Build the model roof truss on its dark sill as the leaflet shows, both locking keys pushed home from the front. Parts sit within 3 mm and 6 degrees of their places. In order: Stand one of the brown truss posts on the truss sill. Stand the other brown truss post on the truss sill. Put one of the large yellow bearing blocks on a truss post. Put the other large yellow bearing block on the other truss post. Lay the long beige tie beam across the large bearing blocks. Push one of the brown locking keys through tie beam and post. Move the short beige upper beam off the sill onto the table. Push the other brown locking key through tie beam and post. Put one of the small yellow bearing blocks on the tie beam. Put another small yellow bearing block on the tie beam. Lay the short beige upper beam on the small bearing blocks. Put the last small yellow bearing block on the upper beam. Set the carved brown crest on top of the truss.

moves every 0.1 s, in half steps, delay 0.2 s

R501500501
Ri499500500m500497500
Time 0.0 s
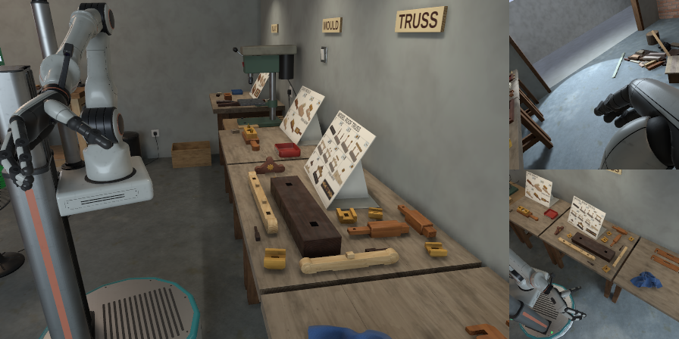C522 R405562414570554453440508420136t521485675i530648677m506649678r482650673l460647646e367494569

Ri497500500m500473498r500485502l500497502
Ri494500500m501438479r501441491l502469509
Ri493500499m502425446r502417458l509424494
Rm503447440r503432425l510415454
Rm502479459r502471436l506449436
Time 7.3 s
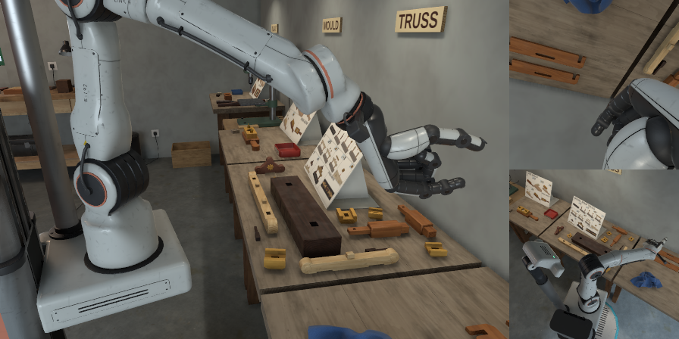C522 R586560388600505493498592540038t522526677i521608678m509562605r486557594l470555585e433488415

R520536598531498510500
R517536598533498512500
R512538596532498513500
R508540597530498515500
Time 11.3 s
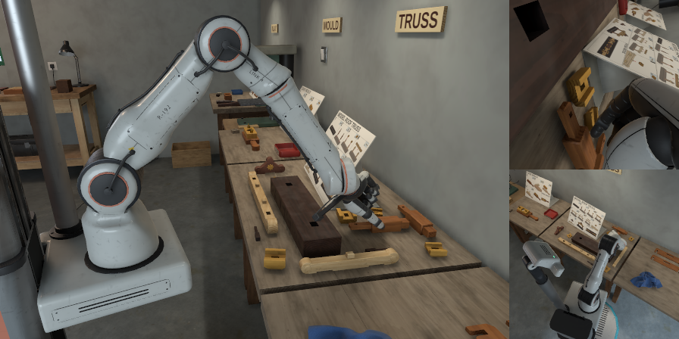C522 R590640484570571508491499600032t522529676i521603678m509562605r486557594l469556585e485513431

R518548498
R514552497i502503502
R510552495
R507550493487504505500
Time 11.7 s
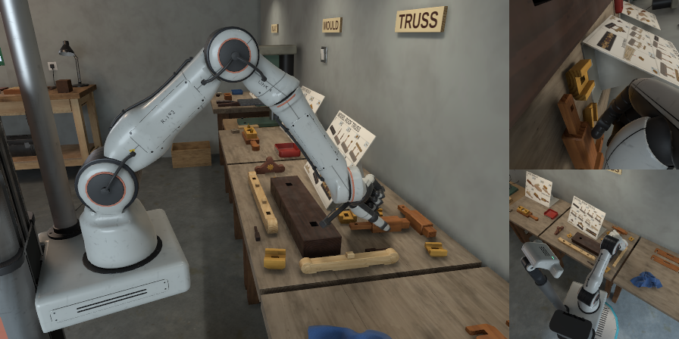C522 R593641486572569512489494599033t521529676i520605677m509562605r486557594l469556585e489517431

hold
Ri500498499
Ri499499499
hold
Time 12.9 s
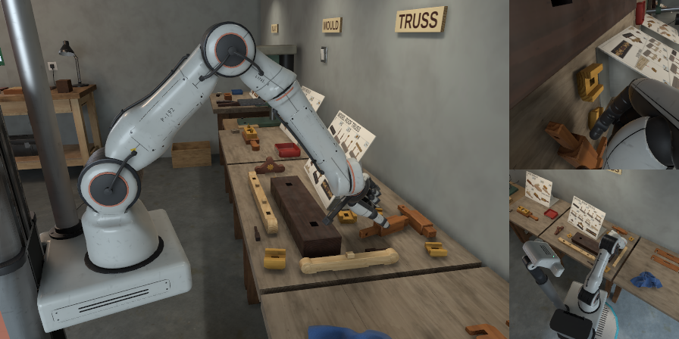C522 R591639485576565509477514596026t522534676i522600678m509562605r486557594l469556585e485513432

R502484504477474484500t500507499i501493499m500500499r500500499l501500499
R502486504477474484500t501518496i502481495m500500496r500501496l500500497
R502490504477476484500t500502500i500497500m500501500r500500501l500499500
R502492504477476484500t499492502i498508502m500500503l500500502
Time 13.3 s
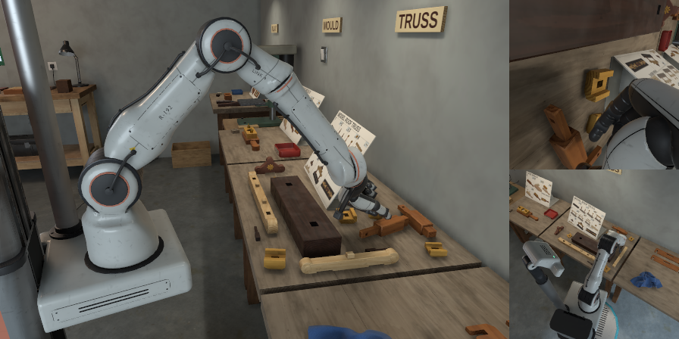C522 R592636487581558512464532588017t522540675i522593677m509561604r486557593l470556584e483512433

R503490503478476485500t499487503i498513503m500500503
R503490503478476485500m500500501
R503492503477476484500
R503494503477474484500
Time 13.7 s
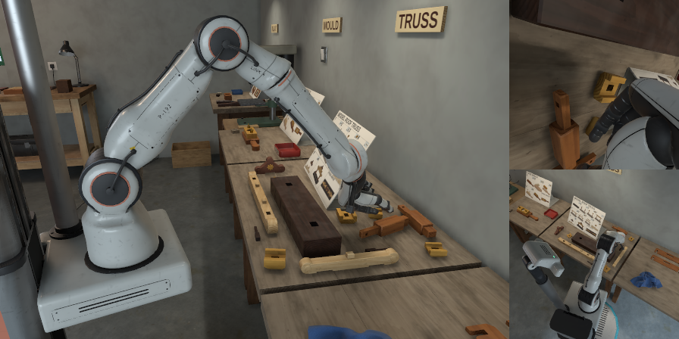C522 R593633488585549520453553570022t521536676i521596678m509562605r486557594l470556585e482511434

R503492503477474484500
R503492503477476484500
R506492503478476485500
R506494503478476485500
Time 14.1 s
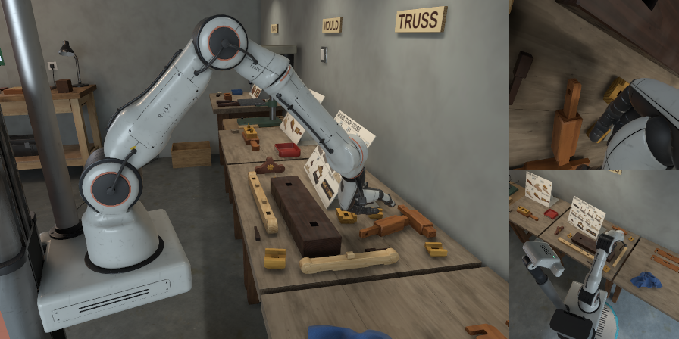C522 R594632489586542528449570550022t521536676i521597678m509562606r486557594l470556585e481511436

R504494501477476484500
R503494503477476484500
R506492503477474484500
R506494503478476485500
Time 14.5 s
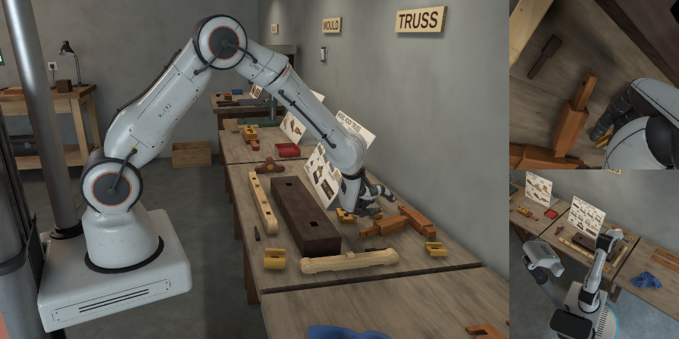C522 R595630491585538538451583527022t521536676i521597678m509562606r486557594l470556585e481511437

R506494503478476485500
R506494503480476484500
R507494501478474482500
R506494503477474484500
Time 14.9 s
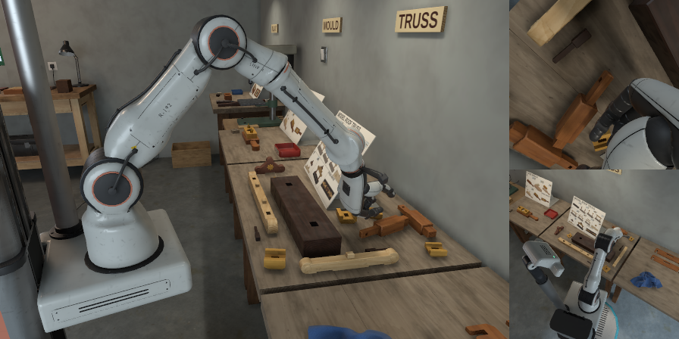C522 R597629492581535548459591503022t521536676i521597678m509562606r486557594l470556585e481511438

R506494503478476485500
R506494503480476484500
R506494503480474484500
R506494503480474484500
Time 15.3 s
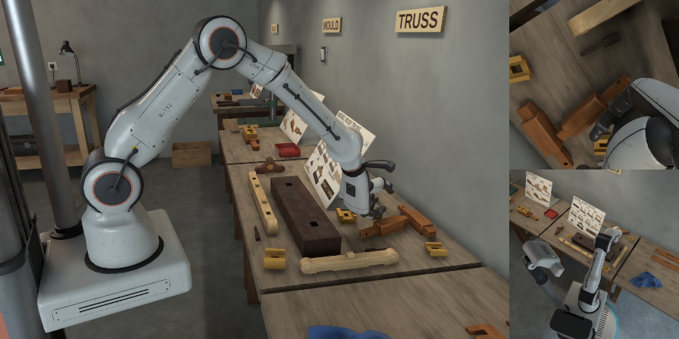C522 R598628493575534557470594484022t521536676i521597678m509562606r486557594l470556585e481511438

R509494503477474484500
R509494503477476484500
R509494503480476484500
R506494503480474484500
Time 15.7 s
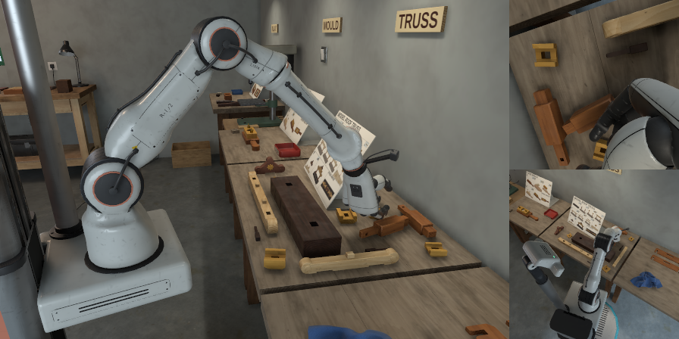C522 R600627495566536566489592461023t521536676i521597678m509562606r486557594l470556585e481512439

R509494503480474484500
R507492504480476484500
R507494504478476485500
R507492504478474485500
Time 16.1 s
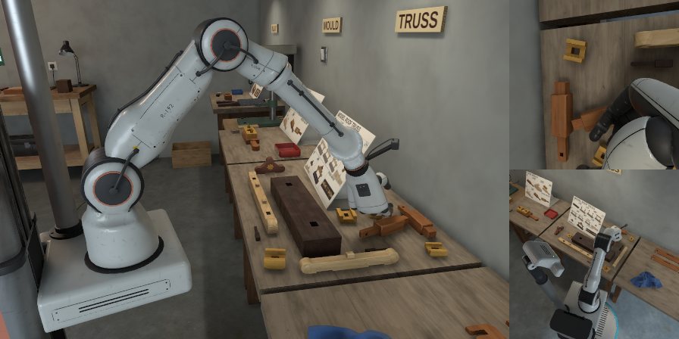C522 R601627496556539573509584447023t521536676i521597678m509562606r486557594l470556585e481512440

R509494503480474484500
R509494503480474484500
R509492505480474484500
R509492505480474484500
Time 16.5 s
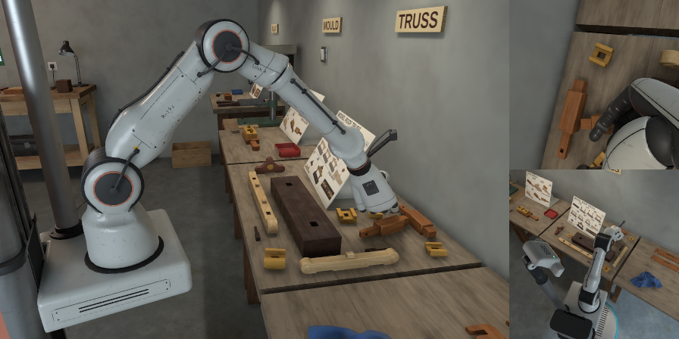C522 R603626498546545576530573438023t521536676i521597678m509562606r486557594l470556585e482513440

R509494505480476484500
R507494504480476484500
R507494507480474484500
R509494505478474485500
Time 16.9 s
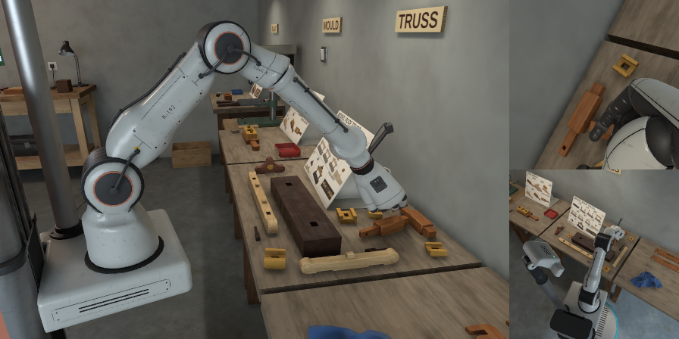C522 R604625499537553577551558436023t521536676i521597678m509562606r486557594l470556585e482514441

R509492505477474484500
R509490505478474482500
R507492507480474484500
R509494505481474485500
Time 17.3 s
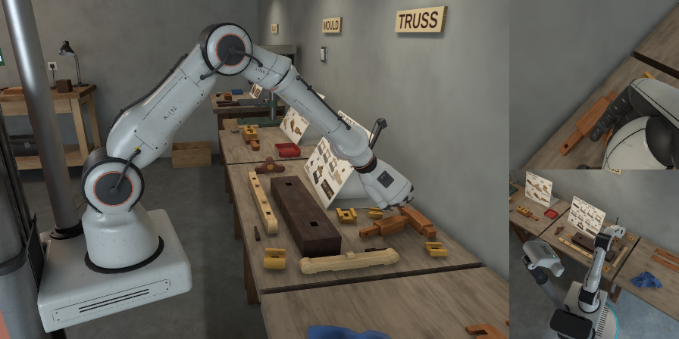C522 R606625501528562573570539440023t521536676i521597678m509562606r486557594l470556585e483514441

R509492505480474484500
R509492505480474484500
R507492507480474484500
R507494507478474485500
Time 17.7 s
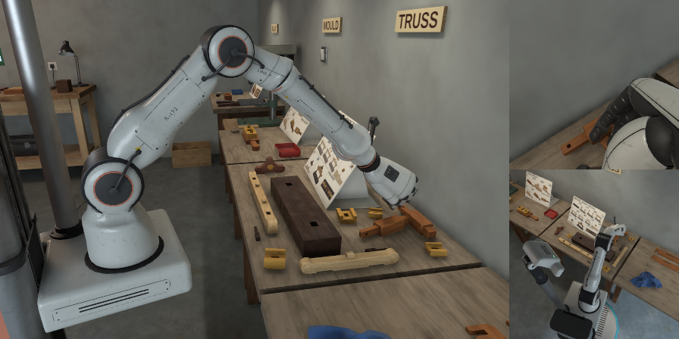C522 R607624502522570568584522451023t521536676i521597678m509562606r486557594l470556585e484516441

R507494507480474484500
R506492508480474484500
R507492507480476484500
R506492508480474484500
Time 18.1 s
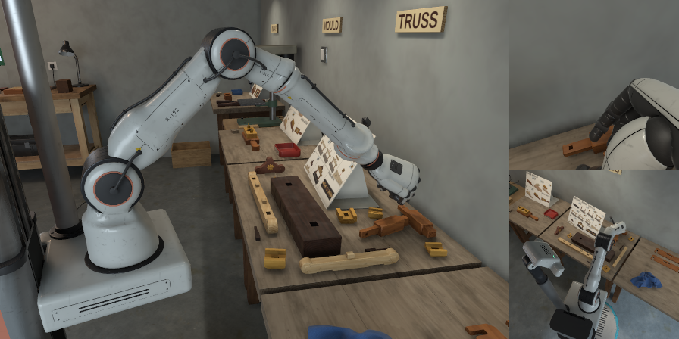C522 R608624504518577561593506465023t521536676i521597678m509562606r486557594l470556585e485516442

R506496508480474484500
R506494508480474484500
R506494508478474485500
R506494508478474485500
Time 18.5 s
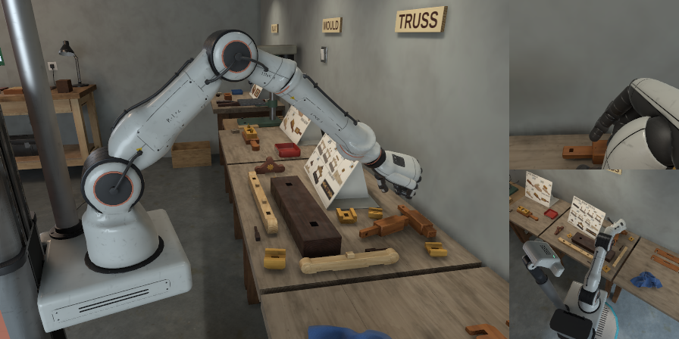C522 R610623505517585549598488486023t521536676i521597678m509562606r486557594l470556585e486518442

R506496508478472485500
R506494508481474485500
R503494508481474485500
R503494508478474485500
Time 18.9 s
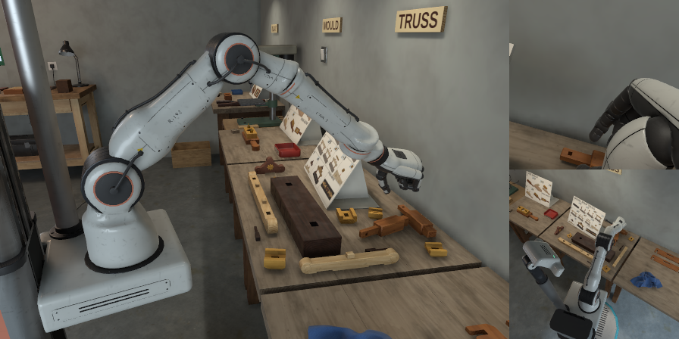C522 R612623507519591538597477509023t521536676i521597678m509562606r486557594l470556585e487519443

R503496508478474485500
R505496510480474484500
R505498510480474484500
R503496508480474484500
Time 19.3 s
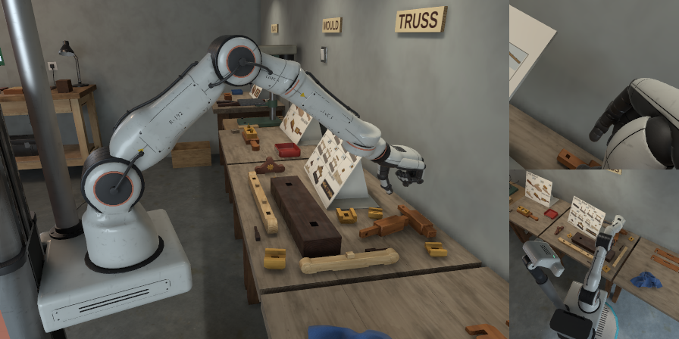C522 R613623508523594526589469532023t521536676i521597678m509562606r486557594l470556585e488520443

R502496507481476485500
R502496504488486492500
R500498500
hold
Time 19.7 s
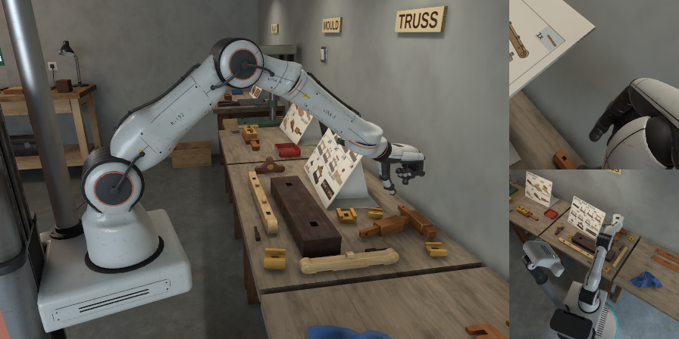C522 R614623510529594518579466551023t521536676i521597678m509562606r486557594l470556585e489522444

hold
R500498503493490493500
R502498507483480486500
R502498510477474484500
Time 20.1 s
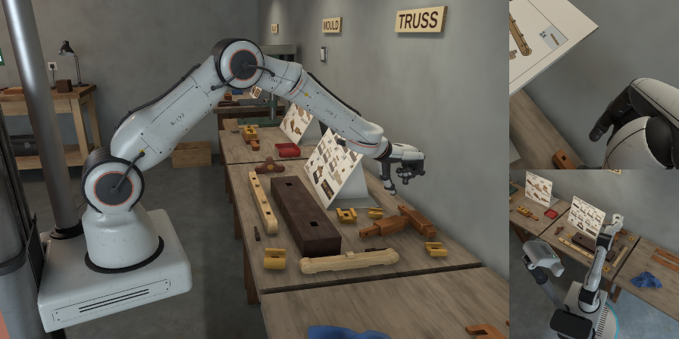C522 R614623510530594516577466554023t521536676i521597678m509562606r486557594l470556585e489522444

R503498508477474484500
R503498508478474485500
R502498507478474485500
R502498507480474484500
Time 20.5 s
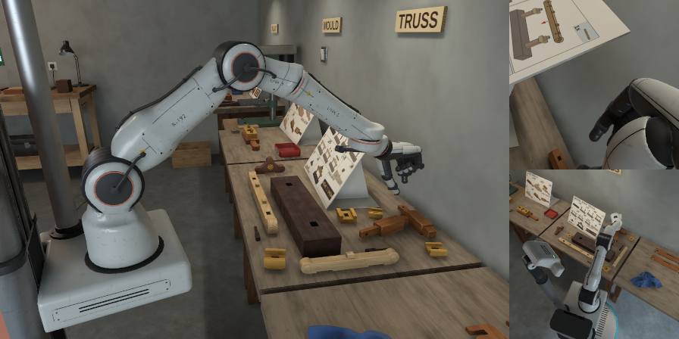C522 R616623512539592507561469573023t521536676i521597678m509562606r486557594l470556585e490524445

R502498507480474484500
R503502506478476485500
R503502506478474485500
R502500507480474484500
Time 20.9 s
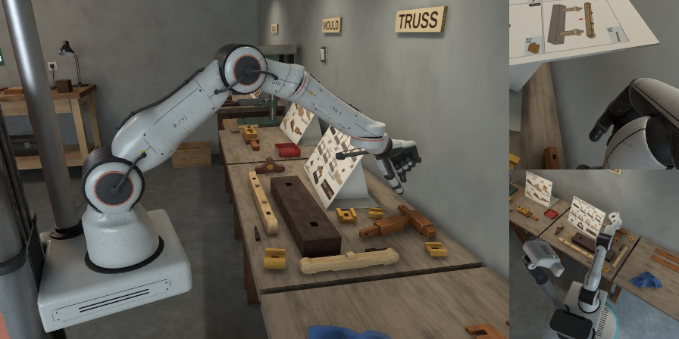C522 R617623513549587500542477588023t521536676i521597678m509562606r486557594l470556585e491525446

R502498504480476484500
R502500507478476485500
R503502506478474485500
R502504504478474485500
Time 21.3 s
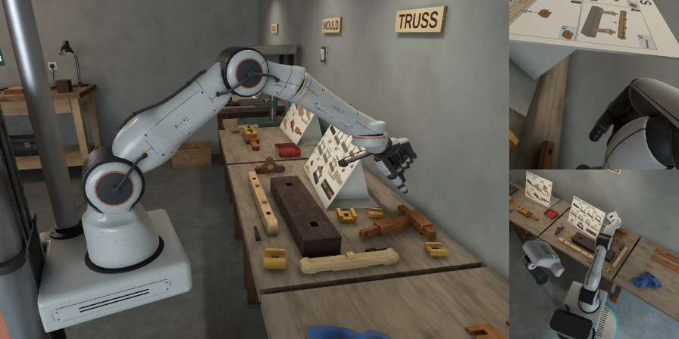C522 R619623514560580496522488597023t521536676i521597678m509562606r486557594l470556585e492527447

R502500504477474484500
R502500507478476485500
R502502507478476485500
R502502504478476485500
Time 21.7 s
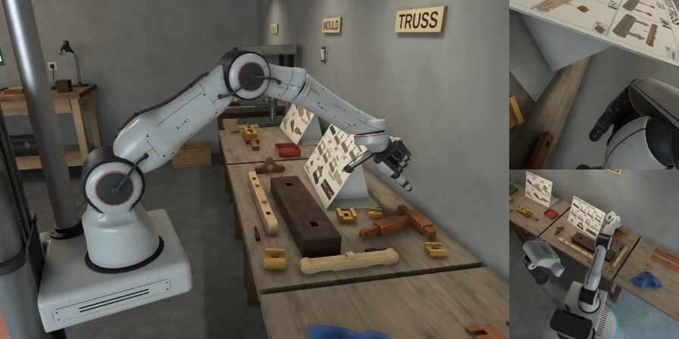C522 R620623516569572496502504600023t521536676i521597678m509562606r486557594l470556585e492528448

R503502503477474484500
R503504503475474485500
R503504503477476487500
R502504504478476485500
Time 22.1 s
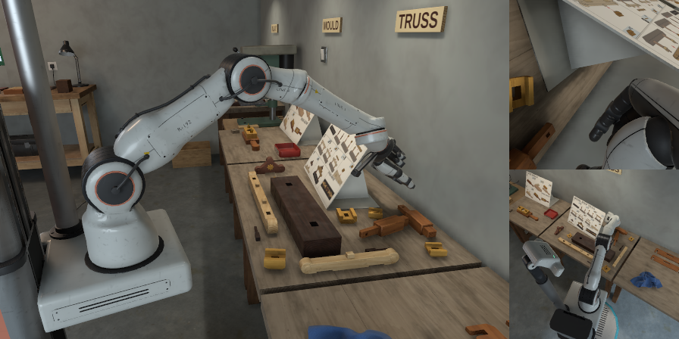C522 R621624517578563498485522596023t521536676i521597678m509562606r486557594l470556585e493530449

R502506504478476485500
R503508503477476487500
R504510501480480489500
R501514501486484492500
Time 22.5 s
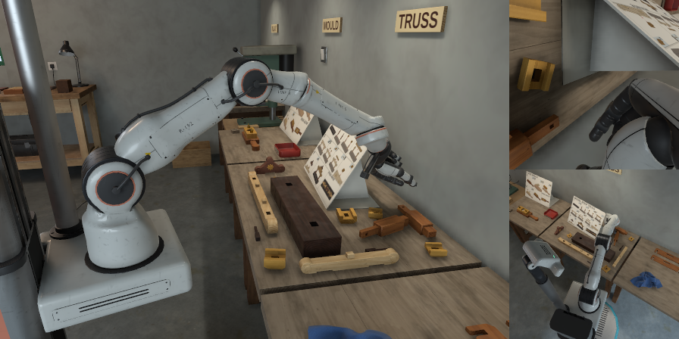C522 R622625519584554503471541587023t521536676i521597678m509562606r486557594l470556585e494533450

R500516500490490493500
R499512499496494496500
R499502499499498499500
hold
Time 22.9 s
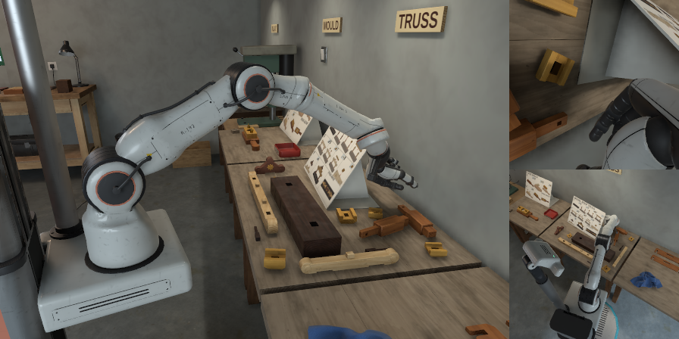C522 R623628519587550506466549580023t521536676i521597678m509562606r486557594l470556585e495535451

hold
R499510499
R499522499
R499536499
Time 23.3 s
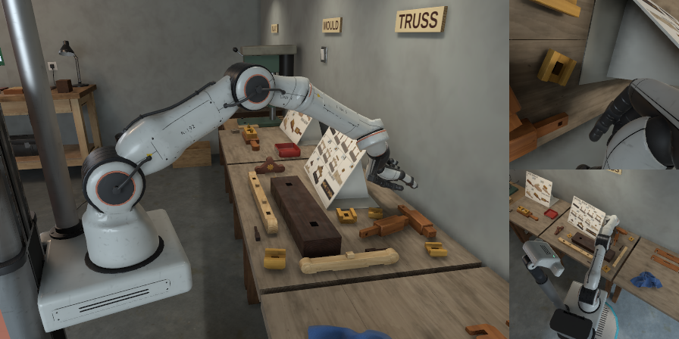C522 R623629519587550506466549580023t521536676i521597678m509562606r486557594l470556585e495535451

R499544499
R497550497
R499546499
R499540499
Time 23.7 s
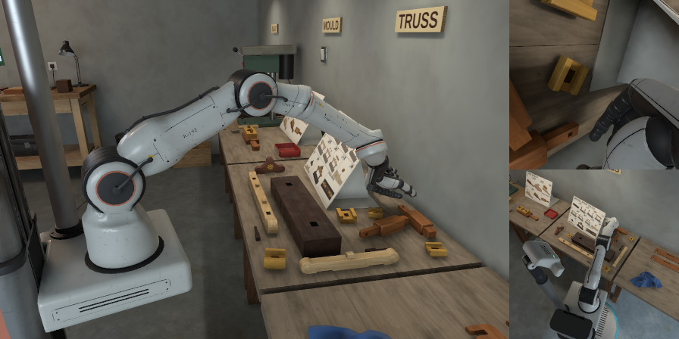C522 R623639519586550506466549580023t521536676i521597678m509562606r486557594l470556585e497540452

R498530496
R498514490
R501502484
R502498477
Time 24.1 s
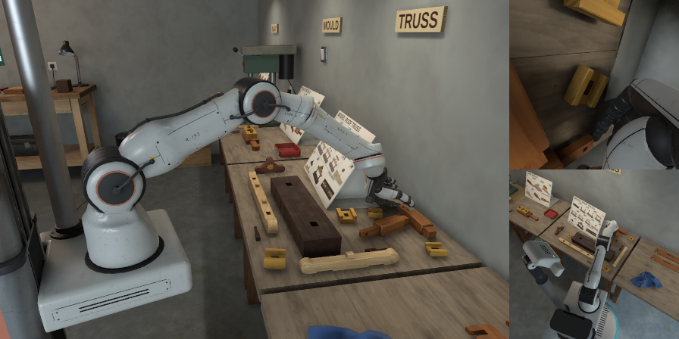C522 R623646519587550506466550580023t521536676i521597678m509562606r486557594l470556585e499544453

R502498472501502501500
R502498472
R502494480500500500500
R500482494
